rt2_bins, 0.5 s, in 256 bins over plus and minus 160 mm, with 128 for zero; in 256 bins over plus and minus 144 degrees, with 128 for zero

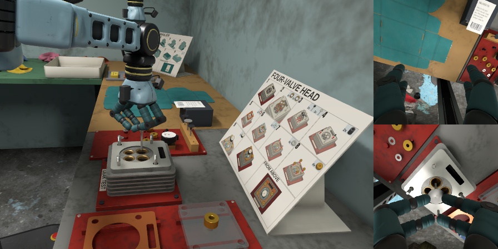R 349 -368 936, -5 -2 -100, 50 -87 0, 16, tips 19 -16 109, 19 17 109, -19 9 105, -19 -9 105. L 518 134 1089, 0 0 -100, 0 -100 0, 112, tips 19 66 131, 19 -66 131, -19 -66 131, -19 66 131. Base. Camera 155 -934 1213, 47 80 -38, 87 -48 7

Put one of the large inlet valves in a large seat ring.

0 128 129 119 127 127 128 251 128 128 128 128 128 128 128 128 128 128 128 128 128 128 128 128 128 128 0 128 128 128 128 128 128 128 128 128 128 128 128 128 128 128
